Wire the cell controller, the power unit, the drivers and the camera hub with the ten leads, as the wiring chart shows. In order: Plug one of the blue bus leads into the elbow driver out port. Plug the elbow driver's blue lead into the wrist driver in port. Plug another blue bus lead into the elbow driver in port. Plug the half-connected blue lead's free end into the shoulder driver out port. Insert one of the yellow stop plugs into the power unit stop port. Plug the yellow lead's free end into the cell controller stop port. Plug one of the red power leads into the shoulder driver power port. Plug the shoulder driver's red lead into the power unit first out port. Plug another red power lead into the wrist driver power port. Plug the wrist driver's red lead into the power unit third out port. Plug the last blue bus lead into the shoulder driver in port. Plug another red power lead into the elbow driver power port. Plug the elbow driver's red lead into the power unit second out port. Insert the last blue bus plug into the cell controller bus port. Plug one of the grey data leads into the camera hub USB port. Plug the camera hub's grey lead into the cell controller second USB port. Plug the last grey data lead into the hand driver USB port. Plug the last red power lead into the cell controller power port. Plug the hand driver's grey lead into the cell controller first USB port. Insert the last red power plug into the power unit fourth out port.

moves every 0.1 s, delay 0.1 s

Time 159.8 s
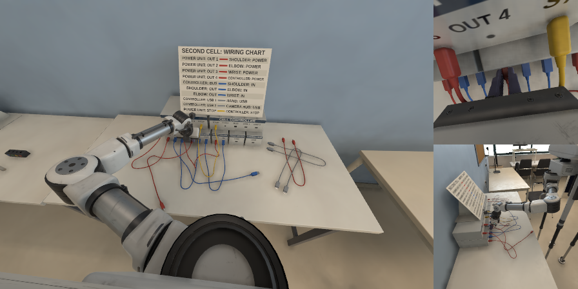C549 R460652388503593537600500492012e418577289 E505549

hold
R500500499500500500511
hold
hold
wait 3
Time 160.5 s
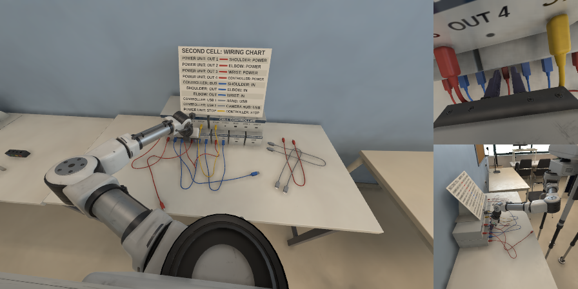C549 R460652388503593537600500492023e418577289 E505549

R500498498
R499495495
R499491490500501500500
R498486483500504500500
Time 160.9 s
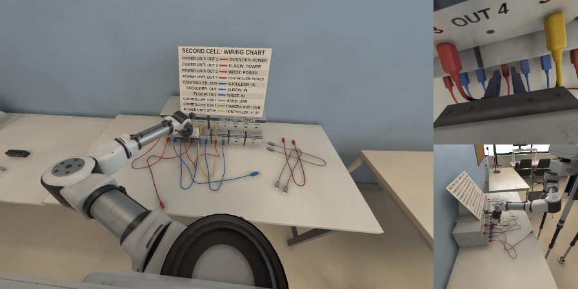C549 R460650386503593537600500492023e417576288 E505549

R498482477500511500503
R497480471499519500500e488489470
R497482466499528500500e488492466
R497484461499535500500e488495461
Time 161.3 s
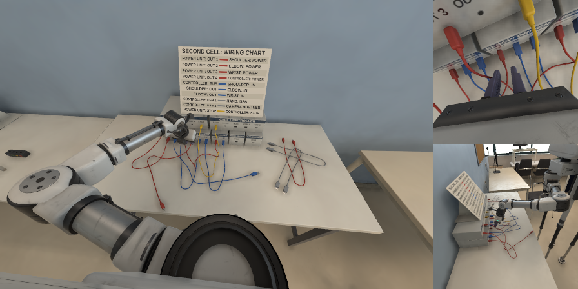C549 R459643374512593535594501467023e412572275 E505549

R497490456499539500500e489504460
R497494453500540500500e491509461
R496498450500541499500e493511462
R494500449499541500500
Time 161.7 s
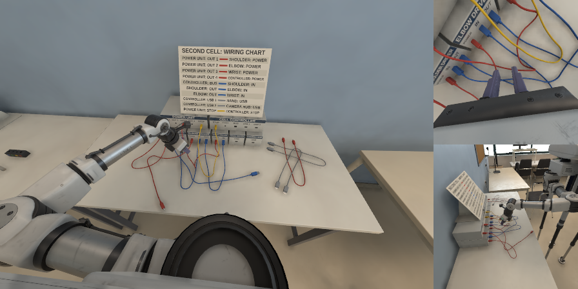C549 R458639358526593526568501427026e409573263 E505549

R491501449499541500500
R488501450499541500500e497509473
R484502451499541500500e499506476
R481502452499541500500e499502479
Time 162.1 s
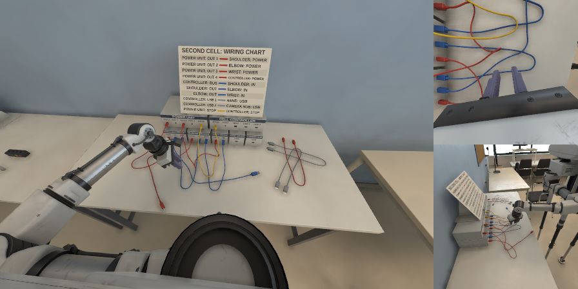C549 R454639337535593507517501401026e408578249 E505549

R480503451499541500500e501502478
R480502451499541500500e501499478
R480502452500541500500e502497479
R479502454500540500500e502497479
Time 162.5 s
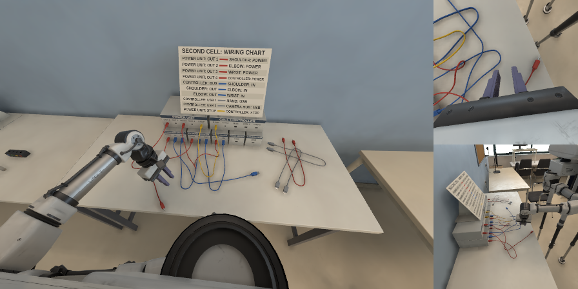C549 R445640314532593484453501412026e408578237 E505549

R482505459499535501500e502498481
R485510468499527501500e502501485
R490514479499518500500e501503490
R495514489499510500500e500502496
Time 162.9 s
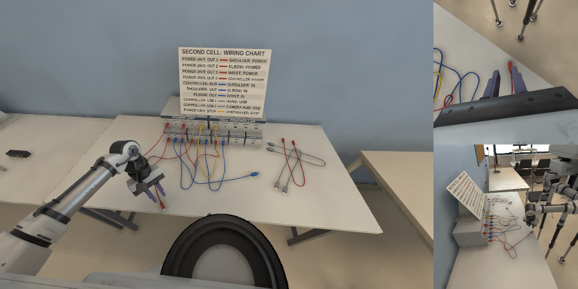C549 R440643302523593473424501435026e409578231 E505549

R498511495e499502499
R499506498500501501500e500502500
R499503500
hold
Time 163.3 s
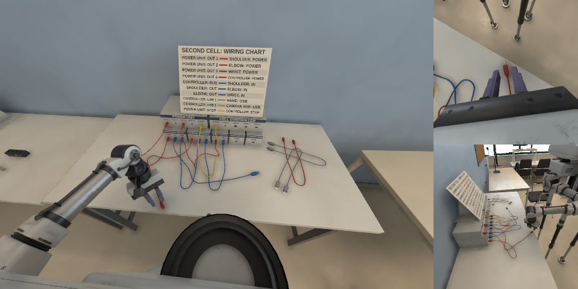C549 R439646300521593471420500440026e409578229 E505549

hold
hold
R501506500500501500500
R502512499
R502518499500501500500
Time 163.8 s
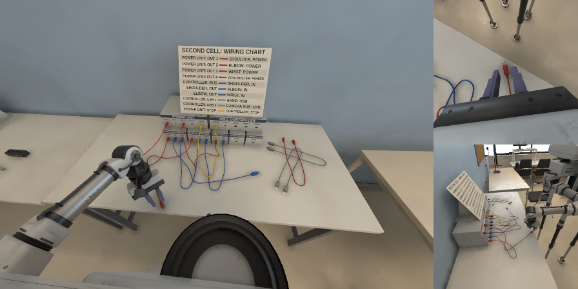C549 R439648300521594471420500440026e409579230 E505549

R502521500501501500500
R501520500
R500515500
R500509500
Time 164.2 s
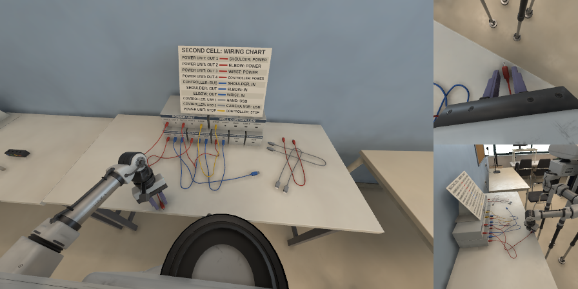C549 R439656299521594472419500441026e409583230 E505549

R500505500
hold
hold
R500501500500500500474
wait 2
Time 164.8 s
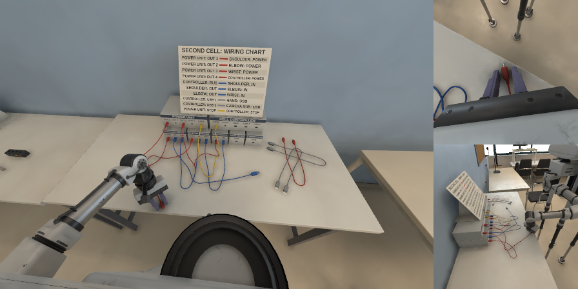C549 R439657300521594472419500441026e409585230 E505549

hold
hold
hold
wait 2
R500496501
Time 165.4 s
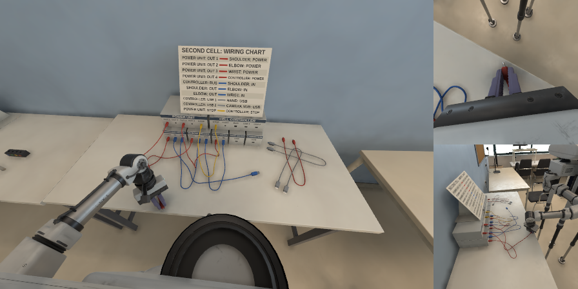C549 R439657300521594472419500441012e409585230 E505549

R500490502500498500500
R500479505500492500500e500489500
R499469509500484500500e500485498
R498459514500474500500e500481495
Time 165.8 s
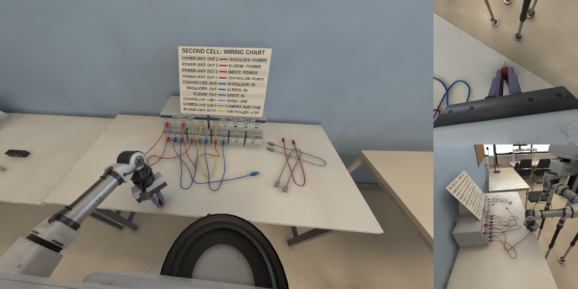C549 R439651302523594475426500433012e409582230 E505549

R499455519500466499500
R499456526500460499500e501483497
R499461532500458499500e500483501
R499472541500457499500e499484511
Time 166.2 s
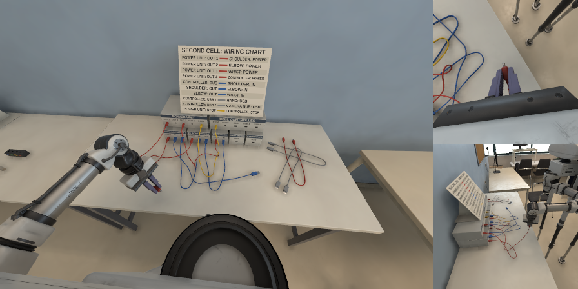C549 R439634310533594488464500407012e410575228 E505549

R499482549500458499500
R499490555500458499500
R499491559500457500500e497490527
R499493560500457500500e499483532
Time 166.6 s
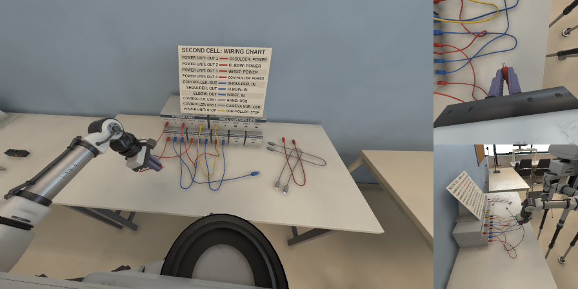C549 R438627330535593508524499403012e409571235 E505549

R499493560501457500500e500482532
R498494559501457500500e502482534
R499494559501457501500e505478539
R500497559501458501500e509476545
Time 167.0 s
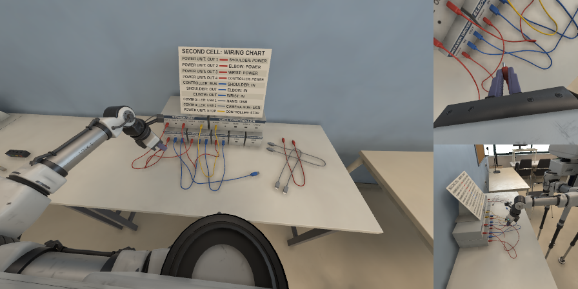C549 R437624358522593528580499441012e409562253 E505549

R502499558501460501500e512477548
R503502554501466500500e514484549
R504506548501474500500e514492546
R503509540501485501500e512500538
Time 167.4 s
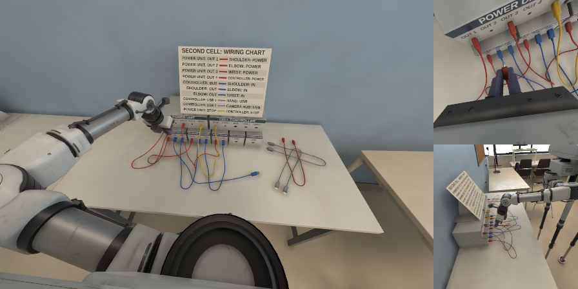C549 R438624378508593536598499482012e413556268 E505549

R502510532500493501500e510505531
R501509522
R501506514
R500504507
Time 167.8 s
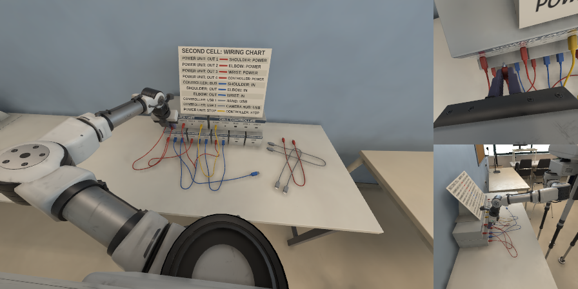C549 R439628390504593536600500492012e417557282 E505549

hold
hold
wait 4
R501500501
R501502503
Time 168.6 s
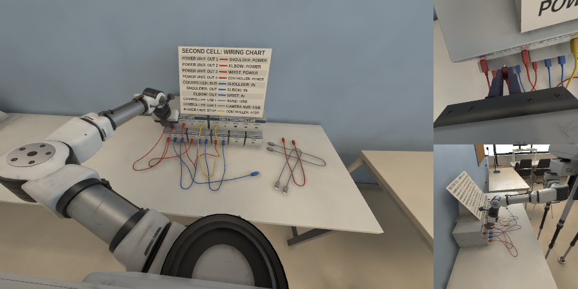C549 R439629391503593536600500491012e418558284 E505549

R501503504500499500500
R500504504
R500503504
R500503504
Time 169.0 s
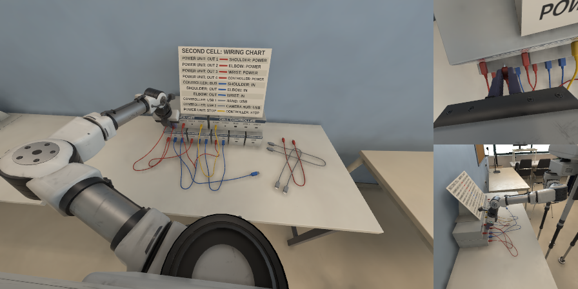C549 R439630392503593536600500492012e418559285 E505549

R501503504501500501500
R501502505
R501500505
R501500506
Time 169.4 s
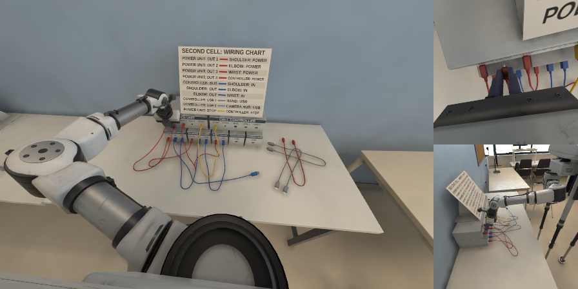C549 R439631394502593537600501492012e419560287 E505549

R500500506
R501499507
R501499508
R501499509
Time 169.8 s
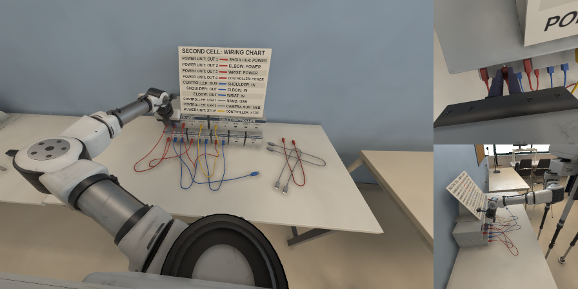C549 R440631396502593536600501492012e420561289 E505549

R501499510
R501499512
R501499511502500500500
hold
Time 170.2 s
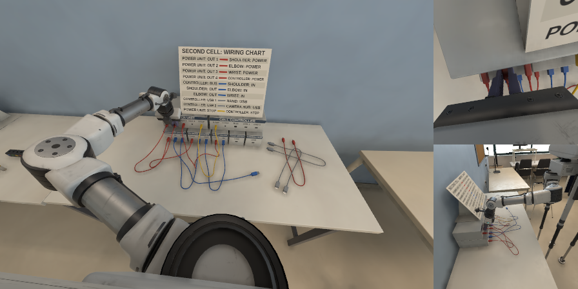C549 R440631397502594535600500492012e420561291 E505549

hold
R501500504e500496499
R500500500
hold
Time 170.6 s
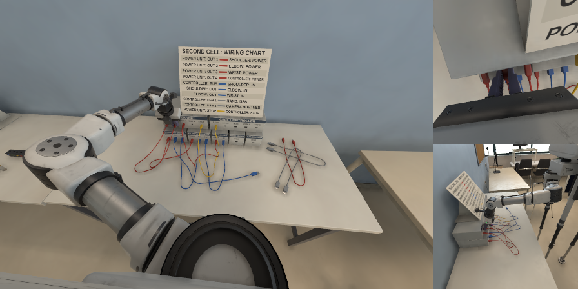C549 R440631398502594535600500492012e421561291 E505549

R501499500
R501499500
hold
R501499500500500500511
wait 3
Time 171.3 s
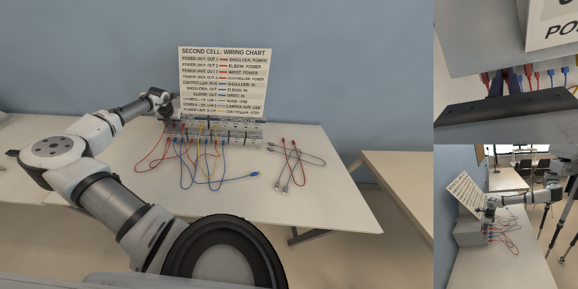C549 R440631397502593536600501493012e420560290 E505549

hold
hold
R499500499
R499498496
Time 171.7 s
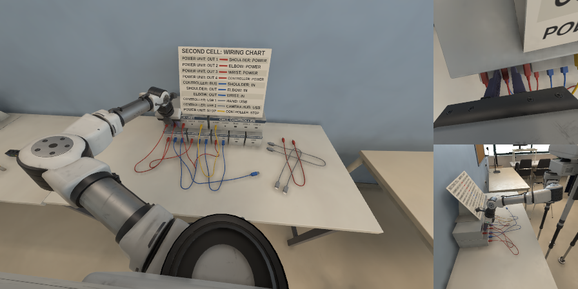C549 R440631397502593536600501492023e420560290 E505549

R499494492
R498489485500501500500
R498486476500503499505
R496486463500507500500e487489463
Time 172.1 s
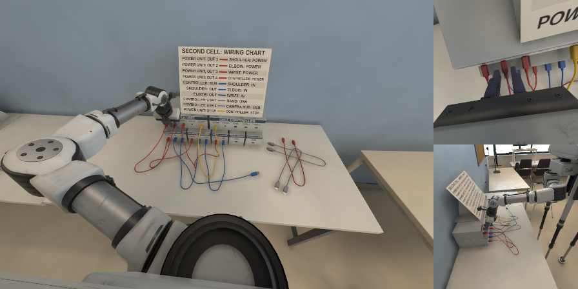C549 R439628392502593536600501492023e419559286 E505549

R496489453500511500500e486490455
R500494446499514500500e486494450
R508498446499516499500e488499452
R524503453499518499500e492501463
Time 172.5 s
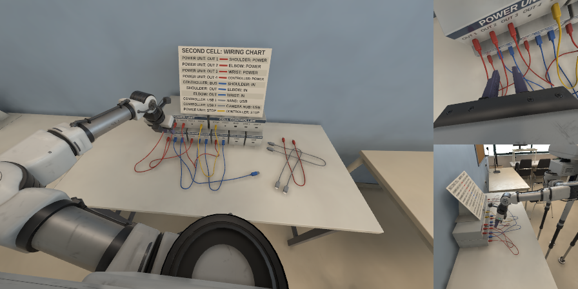C549 R440623370509593535596501473028e412554264 E505549

R540507463499518500500e496501479
R555510473499518500500e499502497
R564512480499518500500e501502511
R568512483500518500500e503502519
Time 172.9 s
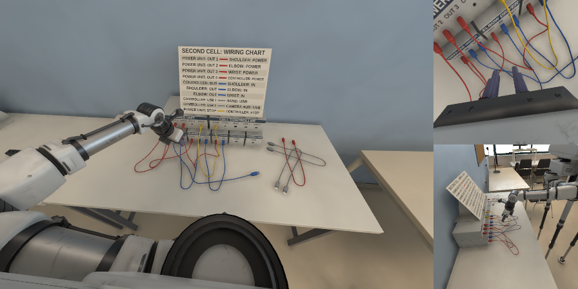C549 R457626359517593532588501452028e411555259 E505549

R569512483500518500500e505503526
R569511483499518500500e507502532
R569511483499518499500e510502537
R569512483499518499500e513503541
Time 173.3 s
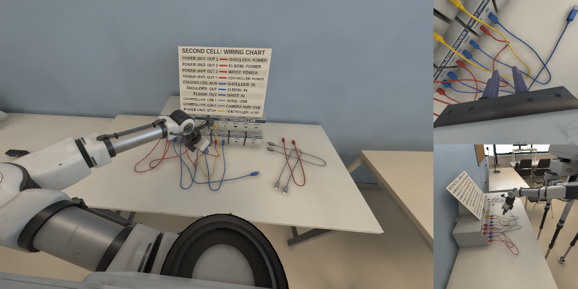C549 R485631352524594526573501431028e413555269 E505549

R569512483500518500500e517505546
R569511484500518500500e521507550
R569511483500517500500e526508552
R568512483500517500500e532509553
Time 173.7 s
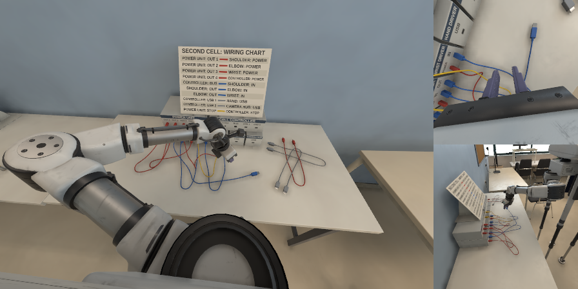C549 R514636345530594519553500415028e420557288 E505549

R565513484500517500500e536509551
R553515487500514500500e535511543
R539517490500510500500e527513532
R523516494500505499500e517512519
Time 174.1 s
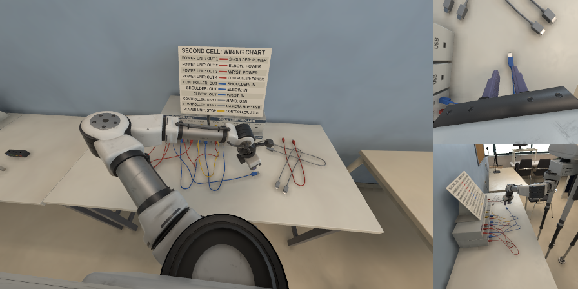C549 R538642339532594512533501406028e434561308 E505549

R511514497500503499500
R503509499
R500504500
hold
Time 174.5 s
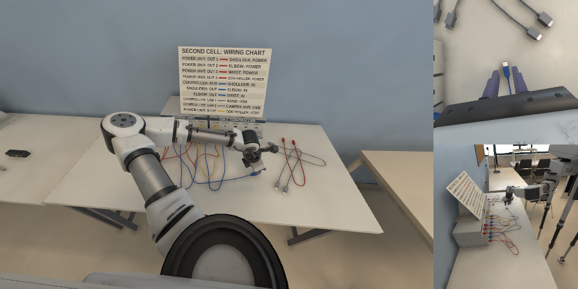C549 R542647338534594511529500404028e439565314 E505549

hold
hold
R499506500
R499513500500501501500
R498519501499502501500
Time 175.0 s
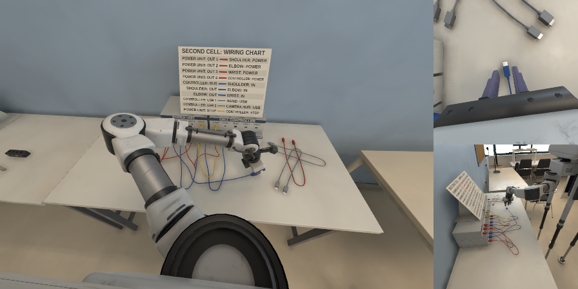C549 R542649338534594511529500404028e439566314 E505549

R498521501
R499519500500501500500
R500515499
R500510500e502503502
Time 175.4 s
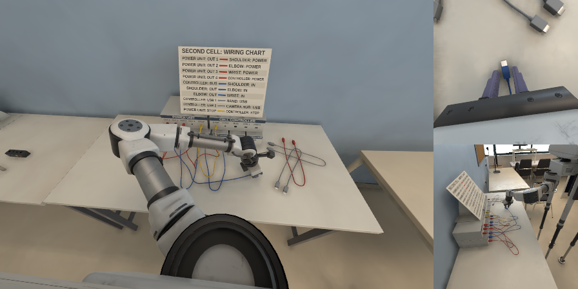C549 R542656338533594509527500404028e439571315 E505549

R500505500
R500502500
hold
R500501500500500500472
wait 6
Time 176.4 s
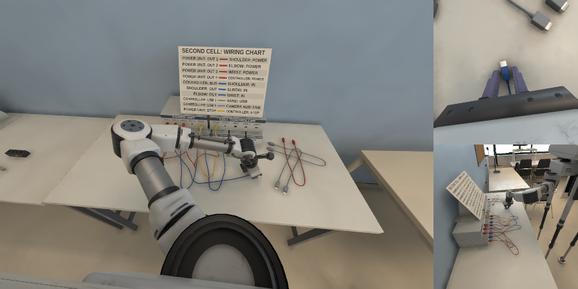C549 R542658338533594509527500404027e440572316 E505549

hold
hold
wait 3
R499497501
R498490502500498500500
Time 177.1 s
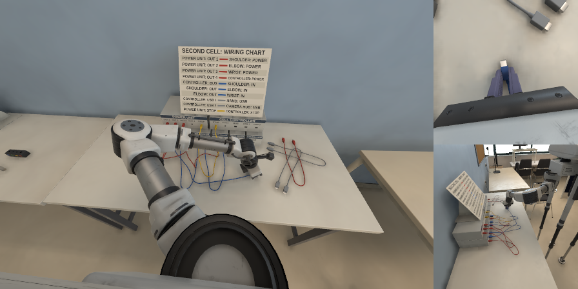C549 R542658338533594509527500404014e440571316 E505549

R496476505500492500500
R493463508500484500500e494476491
R486453514500474500500e490471486
R478449521500465499500e489466481
